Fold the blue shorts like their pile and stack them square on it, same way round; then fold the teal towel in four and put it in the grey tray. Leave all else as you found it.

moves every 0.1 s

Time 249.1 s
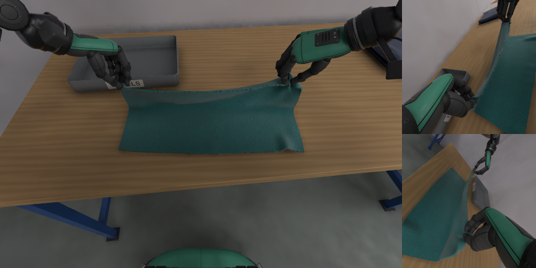C555 R555578346499596528402493519004t517540623i521558625m504560625r487554621l473556609e617554261 L451580344513599493437503423001t516459623i521443625m504444624r488448621l473446609e392568263 E500545

R500501526500502500500 L499497517500498497500
R499502525501503500500 L499497517500498497500
R500503523501503500500 L500498516500498498500
R500504521501502500500 L499499514500498498500
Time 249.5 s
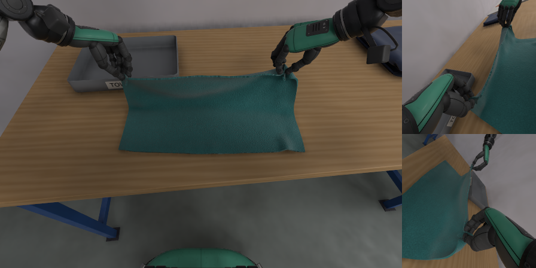C555 R555579357500596528403493522004t517540623i521558625m504560625r487554621l473556609e611556269 L451579352518598493439505421001t516459623i521443625m504444624r488448621l473446609e396568268 E500545

R500504518501502500500 L499500512
R500504515 L499501510501499498500
R500502509 L500500505
R500501502 L500499501
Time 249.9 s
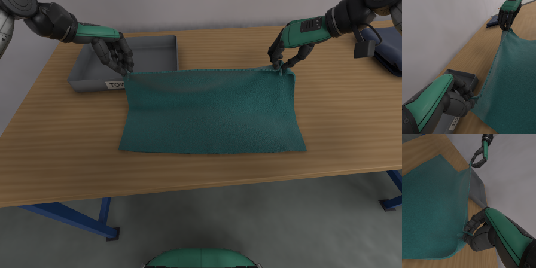C555 R555581365500596528403493524004t517540623i521558625m504560625r487554621l473556609e607557273 L451580357521598493441507420001t515459623i521443625m504444624r488448621l473446609e398568270 E500545

hold
hold
hold
L500500500
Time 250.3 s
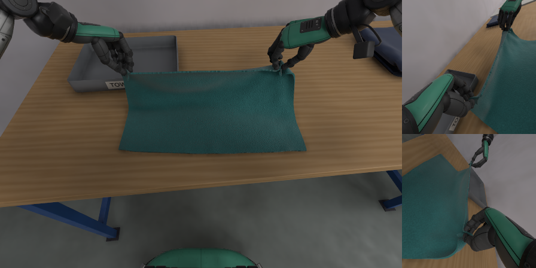C555 R555581365500596529403493524004t517540623i521558625m504560625r487554621l473556609e608557273 L451579357521598494441507420001t515459623i521443625m504444624r488448621l473446609e398568270 E500545

hold
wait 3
R500502495499500500500 L500501496500501501500
R501505489499499500500 L500503492500501502500
R501507485499498500500 L500505488500501502500
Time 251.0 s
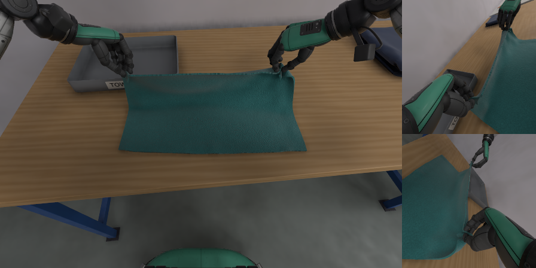C555 R555582363500596528403493524004t517540623i521558625m504560625r487554621l473556609e609557271 L451580355520598493440507420001t516459623i521443625m504444624r488448621l473446609e397568269 E500545

R501507483499497500500 L500506486500501502500
R501509481498497500500e511499486 L500506485500502502500
R501509480 L500507485500502502500
R501509480499498501500 L500507486500501502500
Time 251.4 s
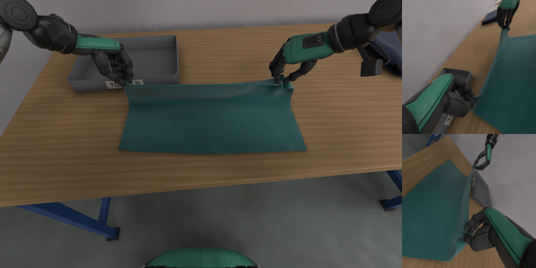C555 R555586355499596526402494520004t517540623i521558625m504560625r487554621l473556609e613557265 L451583349516598493438505422001t516459623i521443625m504444624r488448621l473446609e394569264 E500545

R501509481499497501500 L500507486500501502500
R501509482498497500500 L500508486499501503500
R500508483498498500500 L500509487498501503500
R501509483498498500500 L501509487498501503500
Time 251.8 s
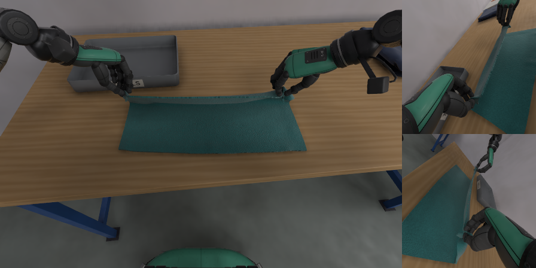C555 R556590347497597525402493517004t517540623i521558625m504560625r487554621l473556609e617557260 L451587343512599492437502422001t516459623i521443625m504444624r488448621l473446609e391569260 E500545

R501509482498497500500 L500509487499501503500
R500509482498497500500 L500510486499501503500
R500509482498498500500 L500510486498502503500
R501509482498498501500 L500511486498501503500
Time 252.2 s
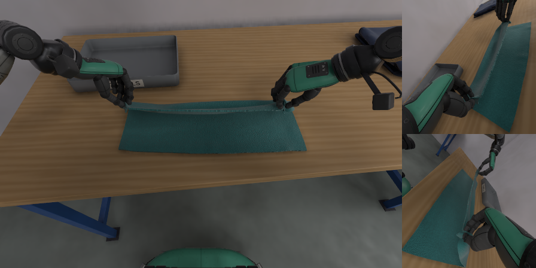C555 R556594339497598522401494513004t517540623i521558625m504560625r487554621l473556609e620556255 L451591337508599490436498423001t516460623i521443625m504444624r488448621l473446609e389569257 E500545

R501509482498498501500 L501511487499501503500
R500509482497497500500 L501511487499501503500
R500508484498497500500 L500510488498501503500
R501508485498498500500 L500509488498501503500
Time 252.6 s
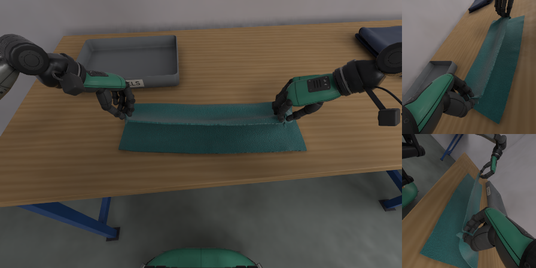C555 R556597332495598519401493510004t517540623i521558625m504560625r487554621l473556609e622555250 L451595332504599489435494424001t516460623i521443625m504444624r488448621l473446609e388569253 E500545

R501507485498498500500 L500509489499501503500
R501507486498497500500 L500509490499501503500
R500506488498498501500 L500508491499501503500
R500505490498498500500 L501506492498501503500
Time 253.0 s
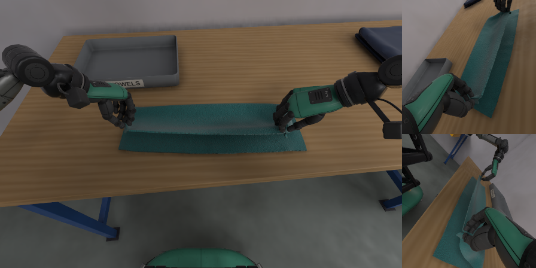C555 R556601326494598517400493507004t517540623i521558625m504560625r487554621l473556609e624553246 L451599328499599487435490425001t516460623i521443625m504444624r488448621l473446609e386569251 E500545

R500503492498498500500 L501505494498501502500
R500502495
L499501499500500501500
hold
